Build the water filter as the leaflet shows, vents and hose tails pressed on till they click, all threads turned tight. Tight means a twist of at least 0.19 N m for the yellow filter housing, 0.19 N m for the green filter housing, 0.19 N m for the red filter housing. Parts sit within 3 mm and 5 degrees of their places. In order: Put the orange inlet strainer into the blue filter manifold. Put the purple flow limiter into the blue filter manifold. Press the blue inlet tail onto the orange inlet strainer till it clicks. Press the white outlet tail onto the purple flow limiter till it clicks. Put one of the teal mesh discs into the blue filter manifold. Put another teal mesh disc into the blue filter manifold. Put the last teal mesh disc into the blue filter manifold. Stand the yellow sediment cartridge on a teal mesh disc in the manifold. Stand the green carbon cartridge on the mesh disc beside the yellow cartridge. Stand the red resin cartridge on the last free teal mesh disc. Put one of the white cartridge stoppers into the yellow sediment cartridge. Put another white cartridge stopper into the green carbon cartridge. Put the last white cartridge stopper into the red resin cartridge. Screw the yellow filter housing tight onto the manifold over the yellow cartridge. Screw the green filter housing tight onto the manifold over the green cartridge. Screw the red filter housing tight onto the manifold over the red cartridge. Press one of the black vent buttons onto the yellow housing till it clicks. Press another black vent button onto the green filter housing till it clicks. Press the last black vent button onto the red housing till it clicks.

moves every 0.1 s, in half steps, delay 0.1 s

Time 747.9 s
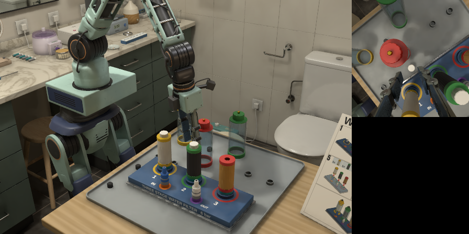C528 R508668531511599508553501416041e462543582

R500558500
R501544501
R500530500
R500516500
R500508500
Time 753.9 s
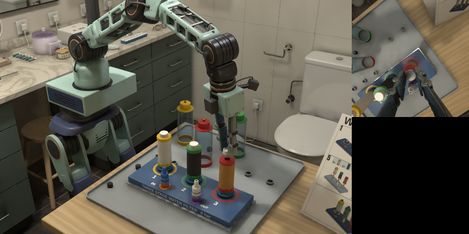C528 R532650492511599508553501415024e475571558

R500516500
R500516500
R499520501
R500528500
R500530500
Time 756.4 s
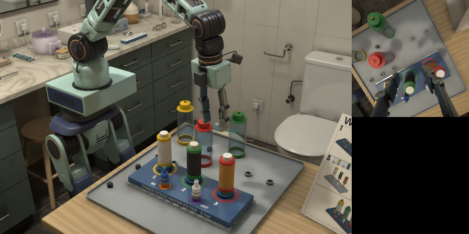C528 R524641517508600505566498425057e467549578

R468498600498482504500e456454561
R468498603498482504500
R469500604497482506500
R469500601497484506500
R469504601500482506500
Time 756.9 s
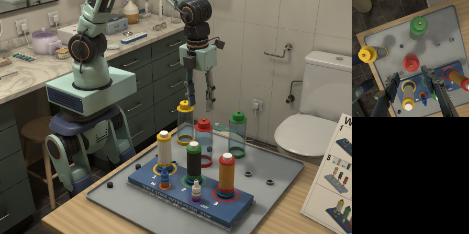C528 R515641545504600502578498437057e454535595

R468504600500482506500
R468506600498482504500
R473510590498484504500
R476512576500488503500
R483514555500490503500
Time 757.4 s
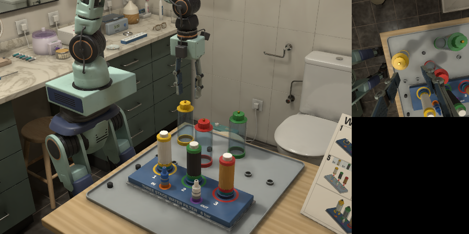C528 R507643570501600500587500450057e440529605

R489514535
R497512517501498501500
R498508507
R499504501
hold
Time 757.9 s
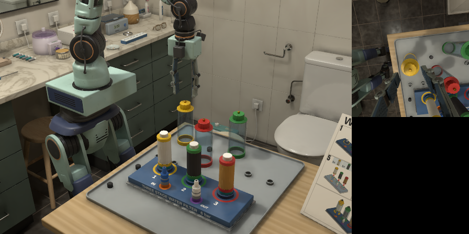C528 R505646577500600500588500453057e437528607

hold
R500518500
R500534500
R500540500
R500536500
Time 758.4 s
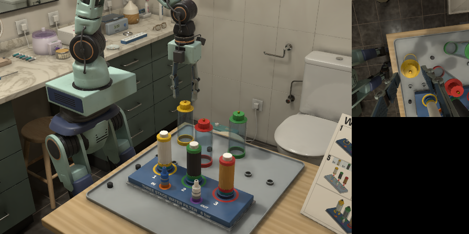C528 R504650577500600501588501453057e439529606

R500530500
R500522500
R500514500
R500506500
hold
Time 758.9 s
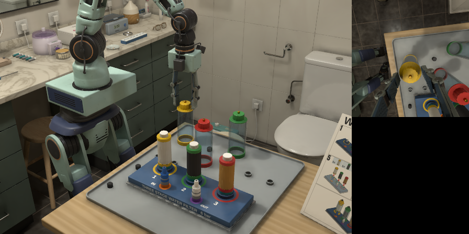C528 R504657577500600501588501453057e444530606

R500502500500500500476
hold
hold
hold
hold
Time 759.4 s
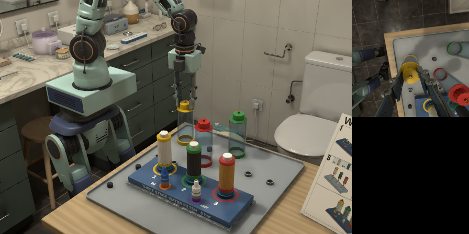C528 R504657577500600501588501453037e444530606

hold
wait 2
R500478500499500501492
R499454499500498500500
R497430494500496500500
R495414486500494500500
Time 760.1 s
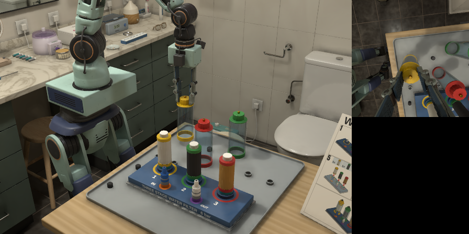C528 R504650577500600500589501454037e441529606

R492410472500490500500
R488410459500486500500
R483416444500480500500
R479426434500476500500
R475438424500472500500
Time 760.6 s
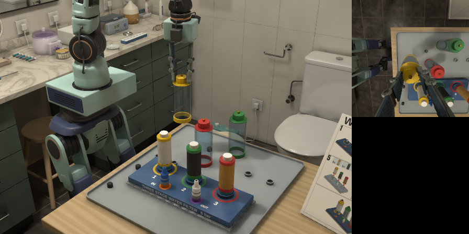C528 R501627566500600501594500466036e429527607

R474444417499468501500
R472452413499466501500
R472460413499468501500
R469466410500466500500
R469470410500466500500
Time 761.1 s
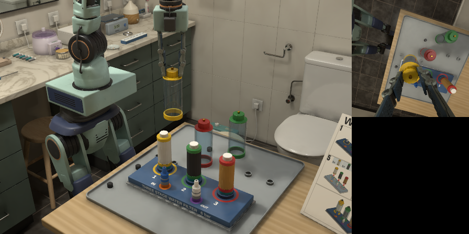C528 R494613544499600501600501495036e431527603

R472478416497468500500
R478490430497474500500
R484504452499480501500e526508484
R491512470500488500500
R497512486499494499500
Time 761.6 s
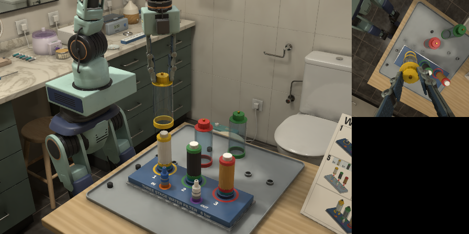C528 R488611525499600501598500521036e439530596

R497508494
hold
hold
hold
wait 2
R499510501
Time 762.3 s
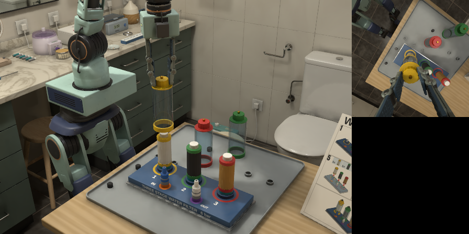C528 R488612524500600501598500521036e439530596

R499524501
R500536500
R501544501
R500558500
R499572501
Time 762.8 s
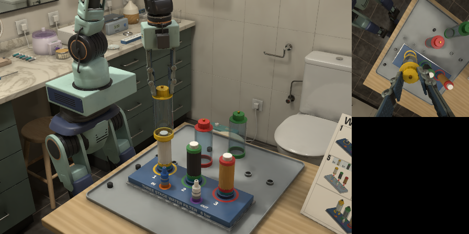C528 R488621524500600501598500521036e441530595

R500584500
R500588500
R500574500
R499558501500500500500
R499536501
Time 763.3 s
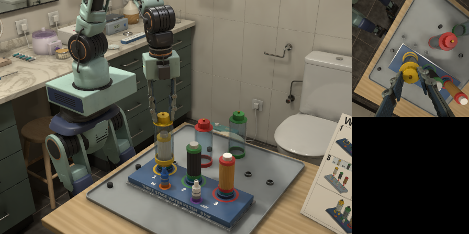C528 R488643524500600501598500521036e446533591

R500522500
R500512500
R500508500
hold
hold
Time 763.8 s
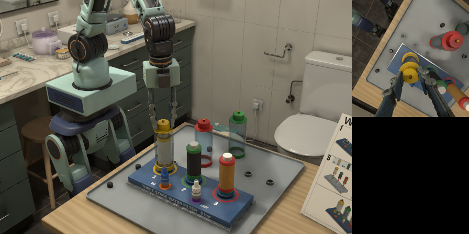C528 R487647524500600501598500521036e448534589

R500504500500546500500e514504506
R500504500500592500500
R501504501500610500500
R500504500500612500500
R500504500500612500500e524506513
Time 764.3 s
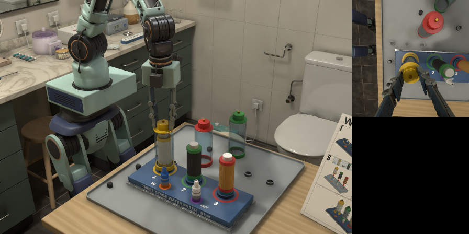C528 R488647524500600501591500459036e451535591

R500504500500612500500
R500504500500612500500
R500504500500612500500
R500504500500612500500e529512516
R500504500500614500500
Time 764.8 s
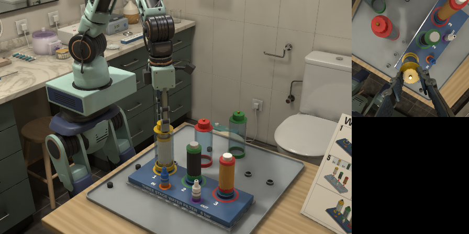C528 R488647524500600500511500401036e456536595

R500504500500612500500
R500504500500612500500e538516519
R500504500500612500500
R500504500500612500500
R500504500500610500500e543526519
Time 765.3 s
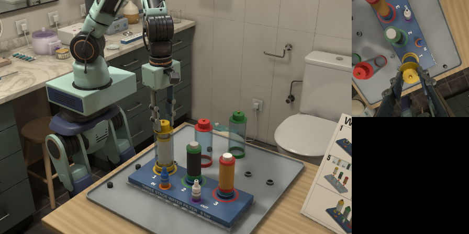C528 R488647524500600500415500448036e467541601

R500504500500612500500
R500504500500612500500
R500504500500612500500e546536517
R500504500500612500500
R500504500500612500500
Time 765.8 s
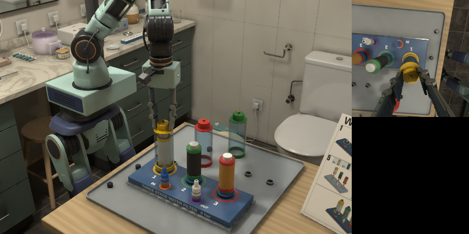C528 R488648524499600500407499538036e476547605

R500504500500614500500e548546515
R500504500499612501500
R500504500500610503500
R500504500501610501500e541548508
R500504500500614500500
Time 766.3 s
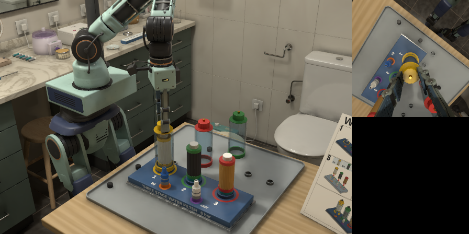C528 R487648524499600501486499599037e487558608

R500504500501604501500
R500504500501566501500
R500504500501526501500
hold
hold
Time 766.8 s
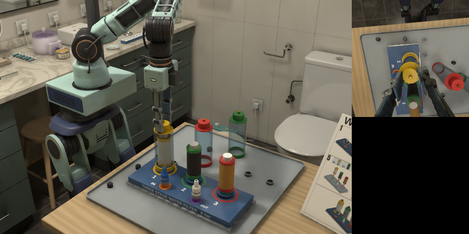C528 R487648524500600501544499590036e493566610

R500502500501500501520
R500500500501494501500
R500498500500458500500e492488500
R500498500500420500500
R500500500500402500500
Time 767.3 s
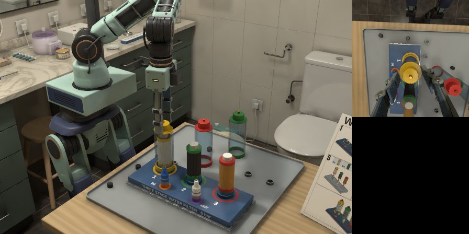C528 R487648524499600501524499597057e493565609

R501500499500398500500e468460492
R500500500501396499500
R500500500501400499500e465462489
R500498500499398499500
R500500500499398499500
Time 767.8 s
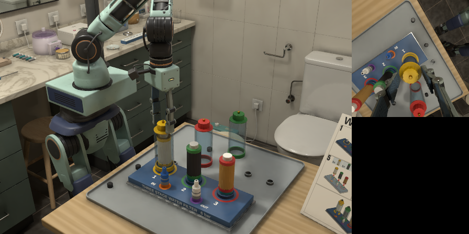C528 R487648524499600501435499576057e484554607

R500500500500398500500e462468486
R499500499500400500500
R501500501500400500500
R500498500500398500500e465474484
R500498500500396500500
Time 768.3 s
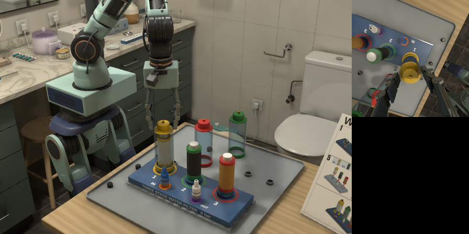C528 R488648524500600500400500490057e473545603

R500500500500400500500
R500500500500400500500
R500500500500398500500e471486484
R501500499500398500500
R501500501500398500500
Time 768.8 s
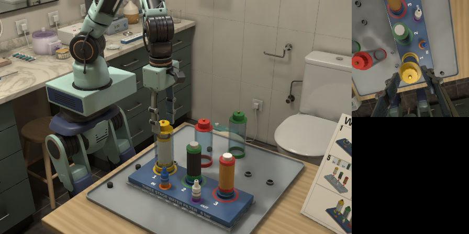C528 R488648524500600500451500413057e463539598

R500500500500398500500
R500500500500400500500e481492485
R500500500500400500500
R500500500500400500500
R499500499500400500500
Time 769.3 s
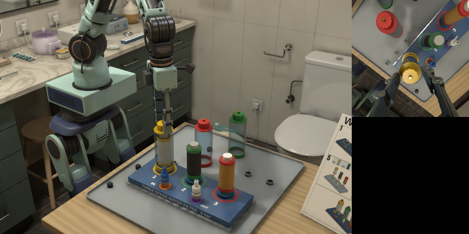C528 R488648524499600500551501414057e455536593

R500500500500404500472
R501500501500442500500e496498496
R500502500500486500500
R500502500500540500500
R500502500500582500500
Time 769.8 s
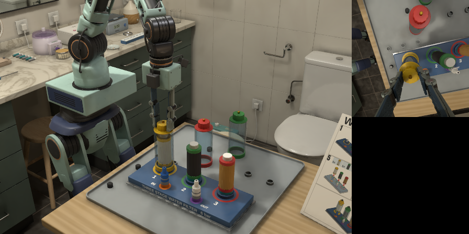C528 R487648524499600500581501441037e453535592

R500502500500600500500
R500502500500602500500e524510513
R500502500500602500500
R500502500500602500500
R500502500500602500500e529512516
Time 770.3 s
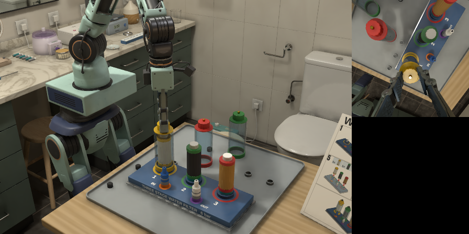C528 R488648524500600501502501400036e458537595

R500502500500602500500
R500502500500602500500
R500504500500600500500e535518516
R500504500500602500500
R500504500500604500500
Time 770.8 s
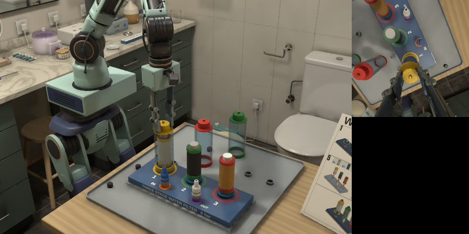C528 R488648524500600500414500449036e468541601

R500504500500604500500e539526518
R500504500500602500500
R500504500500600500500
R500504500500604500500e543534517
R500504500500604500500
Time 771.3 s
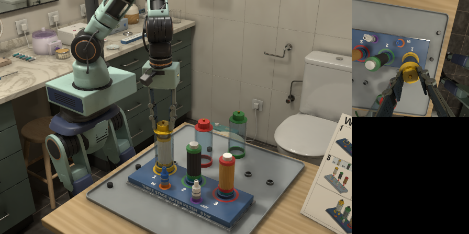C528 R488648524500600500405500532036e475547604

R500504500500602500500
R500504500500602500500e542542512
R500504500500602500500
R500504500500604503500
R500504500500604503500e538546508
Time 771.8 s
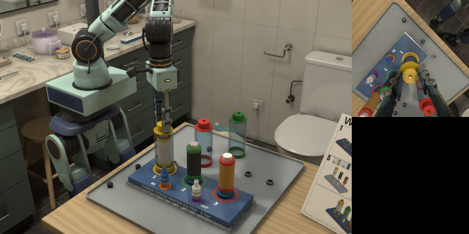C528 R488648524500600500472500596036e486556608

R500504500501602501500
R500504500500596500500
R500504500500558500500e521530502
R500504500500522500500
hold
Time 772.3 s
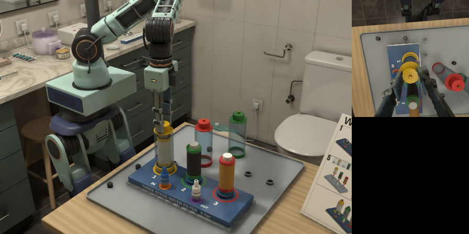C528 R488648524500600500545500590036e494567610

hold
R500502500501498501520
R500500500501492501500
R500500500500456500500
R499498499500418500500
